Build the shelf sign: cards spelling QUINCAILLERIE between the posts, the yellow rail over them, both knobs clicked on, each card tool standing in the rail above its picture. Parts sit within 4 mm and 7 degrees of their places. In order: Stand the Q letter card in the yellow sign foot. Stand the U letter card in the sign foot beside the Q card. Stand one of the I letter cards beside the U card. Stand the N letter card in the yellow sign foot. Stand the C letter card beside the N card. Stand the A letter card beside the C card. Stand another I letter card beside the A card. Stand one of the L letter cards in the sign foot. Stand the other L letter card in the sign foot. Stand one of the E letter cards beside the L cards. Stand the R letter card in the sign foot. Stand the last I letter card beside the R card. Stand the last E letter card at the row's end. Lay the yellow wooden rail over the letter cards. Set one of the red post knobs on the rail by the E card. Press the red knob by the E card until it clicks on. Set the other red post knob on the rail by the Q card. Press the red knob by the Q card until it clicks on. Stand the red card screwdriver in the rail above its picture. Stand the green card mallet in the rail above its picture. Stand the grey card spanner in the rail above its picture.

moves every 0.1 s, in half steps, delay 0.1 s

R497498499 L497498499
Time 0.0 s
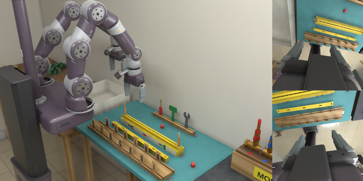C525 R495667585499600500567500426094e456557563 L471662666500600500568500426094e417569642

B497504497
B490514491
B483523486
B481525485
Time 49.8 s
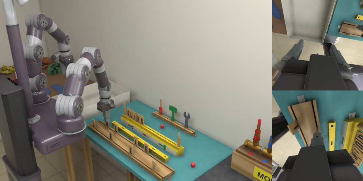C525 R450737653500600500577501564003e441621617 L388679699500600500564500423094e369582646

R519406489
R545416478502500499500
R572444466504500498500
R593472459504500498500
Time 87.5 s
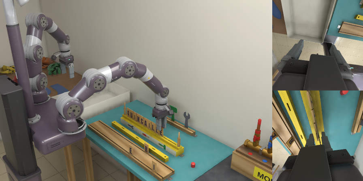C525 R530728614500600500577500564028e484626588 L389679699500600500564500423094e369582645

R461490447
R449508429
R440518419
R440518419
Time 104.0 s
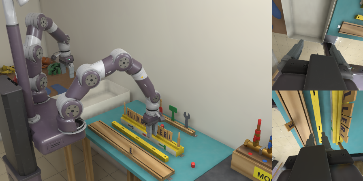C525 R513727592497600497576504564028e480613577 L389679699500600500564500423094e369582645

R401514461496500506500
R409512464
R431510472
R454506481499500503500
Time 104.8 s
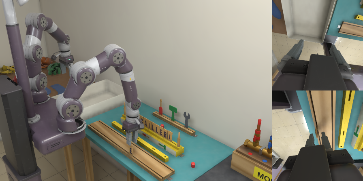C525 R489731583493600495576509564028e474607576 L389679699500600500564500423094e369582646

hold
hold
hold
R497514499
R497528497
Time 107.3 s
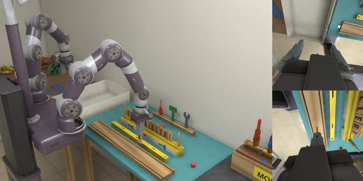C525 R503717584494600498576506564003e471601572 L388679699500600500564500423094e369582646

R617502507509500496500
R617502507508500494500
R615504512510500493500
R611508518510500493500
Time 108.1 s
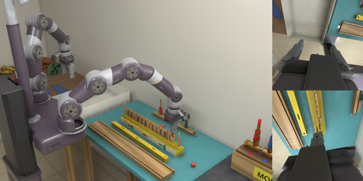C525 R545722593500599511576493565003e491622571 L389679699500600500564500423094e369582645

R501526508
R498514501
R497506499
hold
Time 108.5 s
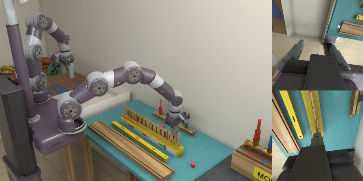C525 R546727594501599513576490564003e493627572 L389679699500600500564500423094e369582645

hold
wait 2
R497504499
R497508499
R497508499
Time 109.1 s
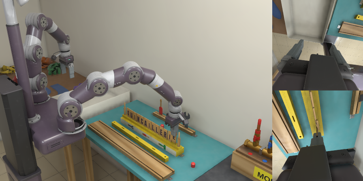C525 R546727595501599513576491564003e493627572 L389679699500600500564500423094e369582645

R497504499
R493504494
R489504490
R496504491
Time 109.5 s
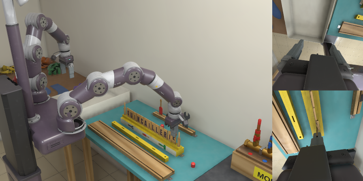C525 R545728594502599513576490564003e493627572 L388679699500600500564500423094e369582645

R504502494
R505504496495500502500
R501508502494500501500
R499514507483502501500
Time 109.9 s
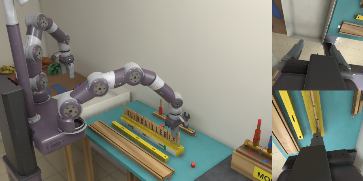C525 R546729594501599513576491564003e493628571 L389679699500600500564500423094e369582645

R499518513476502504500
R498514510484500503500
hold
hold
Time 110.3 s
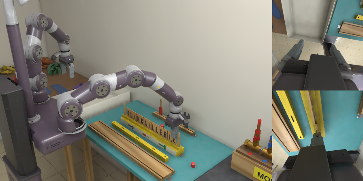C525 R546732596499600500577501564003e494633577 L389679699500600500564500423094e369582645

R497498499500500500500
hold
hold
R498498501500500500525
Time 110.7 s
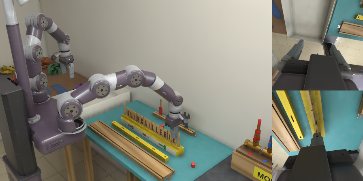C525 R546732596499600500576500564003e494633577 L389679699500600500564500423094e369582645

R497498499
hold
hold
R497494499
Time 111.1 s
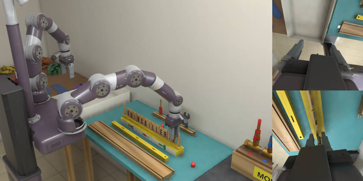C525 R546732596499600500576501564028e494633577 L389679699500600500564500423094e369582645

R497478499
R492458501500500500503
R471450513
R447454524500502500503
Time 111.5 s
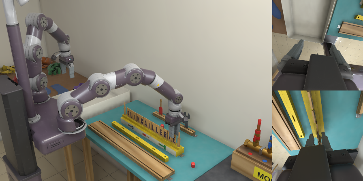C525 R545728596499600500576501564031e493630577 L389679699500600500564500423094e369582645

R426476535
R411496542500502500503
R406512544
R406520544500500500504
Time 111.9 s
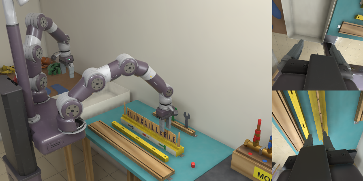C525 R532723603500600500577500564037e485619581 L389679699500600500564500423094e369582645

R405526542501500502500
R409530541501502502503
R412538539
R417544539
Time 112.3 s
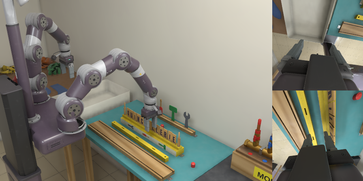C525 R513728612500600500578500563044e477616588 L389679699500600500564500423094e369582645

R430554534
R443558525
R466550513
R485534505500502500503
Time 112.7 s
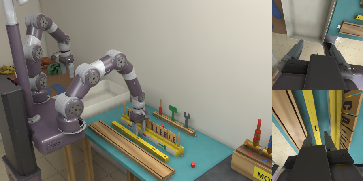C525 R498739619500600499578500563044e473621596 L388679699500600500564500423094e369582645

R494520501
R497512499
hold
hold
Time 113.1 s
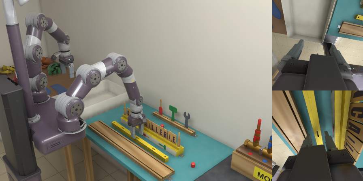C525 R496745620500600499578501562047e473625599 L389679699500600500564500423094e369582645

hold
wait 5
R501498497
hold
hold
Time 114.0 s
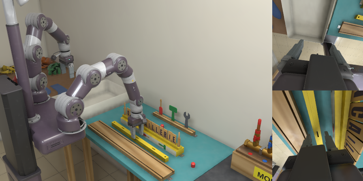C525 R496745620500600499578501562047e473625599 L389679699500600500564500423094e369582645

hold
R498516496
R498534496
R499536498502498499500
R499528498
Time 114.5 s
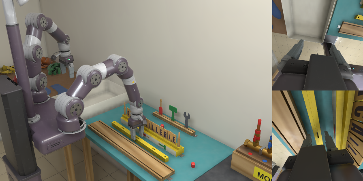C525 R496748619500600499578501562047e474628599 L388679699500600500564500423094e369582645

R499518498
R499510498
hold
R499500498501500502500
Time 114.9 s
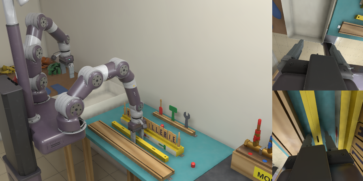C525 R496753619500600500578500563047e475632600 L389679699500600500564500423094e369582645

R499498498501500502460
R499498498500500500460
R499498498500500500460
R499498498500500500490
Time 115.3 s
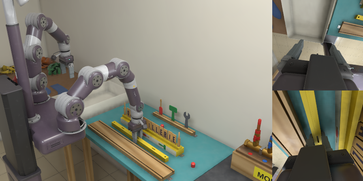C525 R496753619499600500578500563025e476632600 L389679699500600500564500423094e369582645

R500494500500500500490
R502474499500500500490
R503450501
R510420507
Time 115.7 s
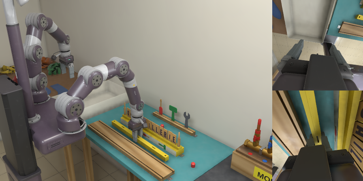C525 R496750620499600500578500563026e475630600 L389679699500600500564500423094e369582645

R518402516
R530396524
R540398530500498500500
R547402536
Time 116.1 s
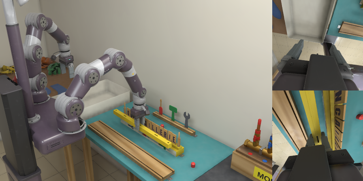C525 R501731623500600500578500563026e472618596 L388679699500600500564500423094e369582645

R549410537
R546428534499498498500
R540454530
R526490519
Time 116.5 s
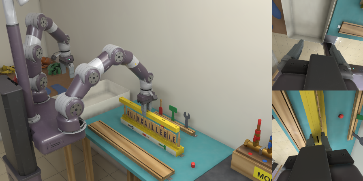C525 R511714631500600500577500564026e471613595 L389679699500600500564500423094e369582645

R515514509
R505520502
R500514500
R499504498
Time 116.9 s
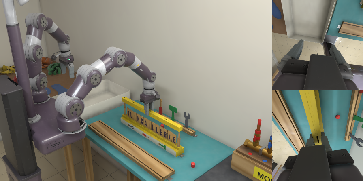C525 R514716633500600500577500564026e473616597 L389679699500600500564500423094e369582645

hold
hold
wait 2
R499504498
R498512496
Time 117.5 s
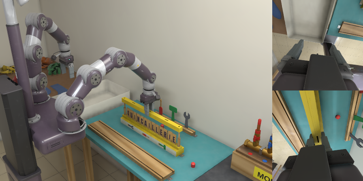C525 R514717633500600500577500564026e473617597 L389679699500600500564500423094e369582645

R500520496
R500524496
R499528498
R497532499
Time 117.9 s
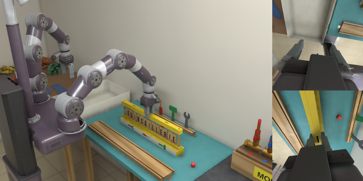C525 R514722633500600499577500564026e474619597 L389679699500600500564500423094e369582645

R497530497
R498520496
R498510496
R498502496500500500500
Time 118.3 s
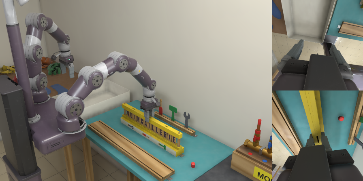C525 R514727633500600500577500564026e475623598 L389679699500600500564500423094e369582645

hold
hold
hold
hold
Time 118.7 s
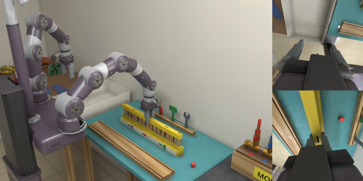C525 R514728633500600501577500564026e476623598 L389679699500600500564500423094e369582645

hold
R498498496497500499518
R499494498
R499478498
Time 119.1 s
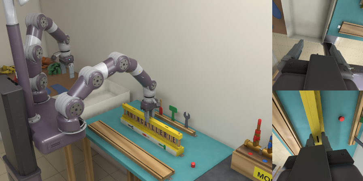C525 R514728633499600500577501564042e476624598 L389679699500600500564500423094e369582645

R500458496
R498440477502500499500
R497434453
R498448426
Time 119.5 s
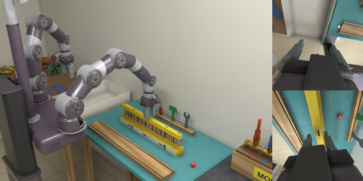C525 R514718630500600501577499564044e474618596 L389679699500600500564500423094e369582645

R498468407
R498486398
R499498395
R498504402
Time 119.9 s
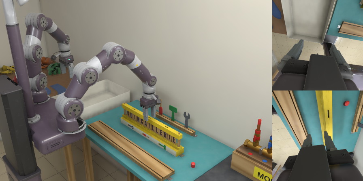C525 R514713612500600501577499564044e472607585 L389679699500600500564500423094e369582645

R499506413498500501500
R498504437
R497504460
R498500477498500501500
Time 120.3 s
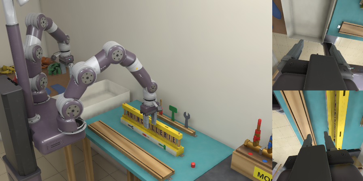C525 R514714596500600501577500564044e473604577 L389679699500600500564500423094e369582645

R498500486
hold
hold
hold
B503497500
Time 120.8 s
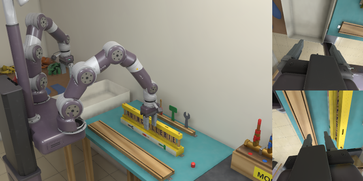C525 R514714594499600500577500564044e473604575 L389679699500600500564500423094e369582645

B513490500
B525480500
B535472499
B537470499
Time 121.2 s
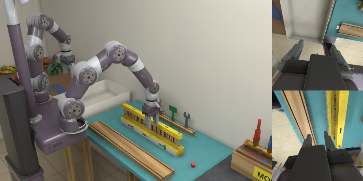C525 R518713594500600500577500564044e479604575 L393679699501600500564499423094e375582646

B532474499
B521483500
B510493500
B511500500
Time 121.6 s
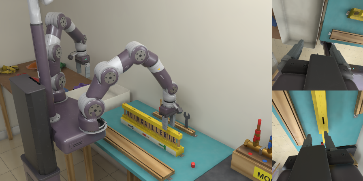C525 R539715594498600500577501564044e496604575 L415679699499600500564500423094e392582646

B524501500
B539501500
B550500500
B556500501
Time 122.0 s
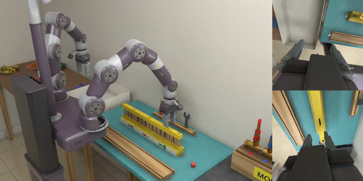C525 R541713599500600501577499564044e503604581 L416678704501600501564500423094e400582652

B557500501
B552500501
B542500500
B529500500
